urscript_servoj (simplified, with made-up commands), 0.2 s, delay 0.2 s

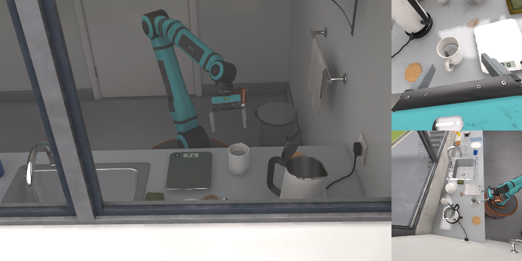R joints 10 -31 127 -31 43 -133, 472 -154 143, 58 -46 -67, -66 -75 -5, 110. Camera 1560 -1226 1216, -63 52 -58, 67 74 -6
servoj([0.1791, -0.5324, 2.2239, -0.5355, 0.7569, -2.3217])
rq_move(0)

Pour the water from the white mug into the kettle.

servoj([0.1515, -0.5264, 2.2768, -0.5490, 0.6479, -2.4016])
